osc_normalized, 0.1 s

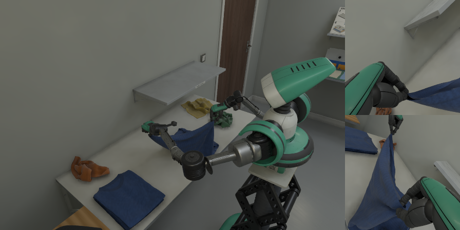R 412 -107 299, 14 8 -99, 83 54 16, 0, tips 14 39 123, 17 53 125, 7 45 63, -10 43 56, -22 41 51. L 643 243 300, 34 -14 -93, -87 33 -37, 0, tips 10 -43 124, 18 -50 125, 7 -45 63, -10 -43 56, -22 -42 51. Base. Camera -217 1075 1170, 54 -66 -53, -78 -63 -2

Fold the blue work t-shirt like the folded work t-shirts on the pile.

[0.000, 0.000, 0.000, 0.000, 0.000, 0.000, 1.00, 0.000, 0.000, 0.000, 0.000, 0.000, 0.000, 0.000, 0.000, 0.000, 0.000, 0.000, 0.000, 0.000, 0.000, 0.000, 0.000, 0.000, 0.000, 0.000, 0.000, 0.000, 1.00, 0.000, 0.000, 0.000, 0.000, 0.000, 0.000, 0.000, 0.000, 0.000, 0.000, 0.000, 0.000, 0.000, 0.000, 0.000, 0.038, 0.073, -0.028]
